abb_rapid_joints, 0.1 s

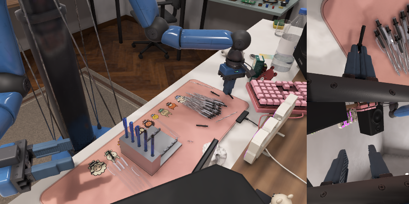R joints 45 5 92 92 -105 -82, 465 -297 986, 50 87 0, -87 50 1, 40. L joints 22 20 77 1 -97 124, 532 389 794, 2 -2 -100, -57 -82 0, 4. Torso joints 674. Base. Camera 792 -404 1375, -50 58 -64, 76 65 1
T_ROB_R: MoveAbsJ [45.2,4.8,92.3,91.9,-104.9,-82.3], vmax, fine, tool0;
T_ROB_R: g_MoveTo 40.0;
T_ROB_L: MoveAbsJ [21.7,20.4,76.8,1.4,-96.5,123.7], vmax, fine, tool0;
T_ROB_L: g_MoveTo 4.0;
Set_torso [673.6];
Set_base [0.0,0.0,0.0];

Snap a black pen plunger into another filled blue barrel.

T_ROB_L: MoveAbsJ [22.1,15.5,87.2,7.3,-98.9,108.6], vmax, fine, tool0;
T_ROB_L: g_MoveTo 0.0;
